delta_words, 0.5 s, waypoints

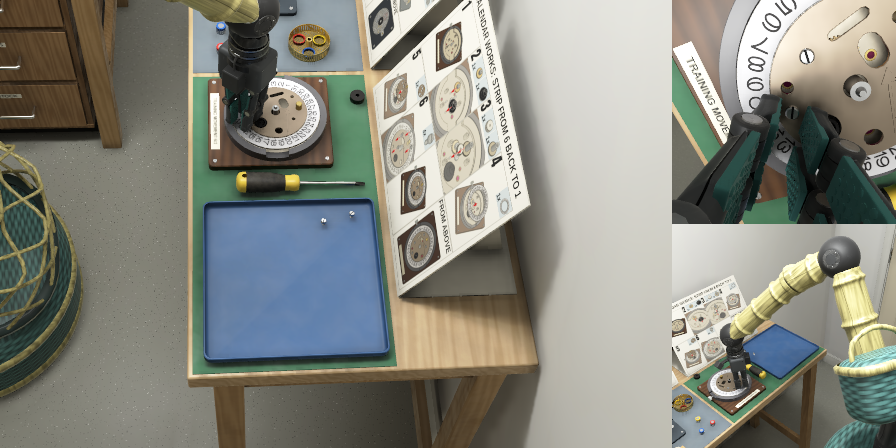R -62 1337 1045, -5 100 -6, 85 1 -53, 17. Camera 1396, 6 85 53, 100 -7 0

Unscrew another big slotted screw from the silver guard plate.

R left 7 away 13 tipnear 1 cw 56
